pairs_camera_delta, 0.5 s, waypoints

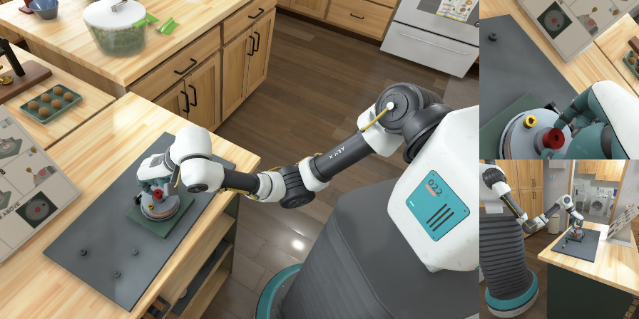R -213 87 821, -5 63 77, -98 -19 9, 14, tips 16 26 124, 15 67 126, 7 45 70, -10 42 62, -22 40 56. Camera 798, 6 -63 -77

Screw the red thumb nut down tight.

position x=+0 y=+0 z=+0 grip=-14 thumb thumb_x=-14 thumb_y=+11 thumb_z=+0 index index_x=+14 index_y=-11 index_z=-1 middle middle_x=+0 middle_y=+0 middle_z=-1 ring ring_x=+0 ring_y=+0 ring_z=-1 little little_x=+0 little_y=+0 little_z=+0
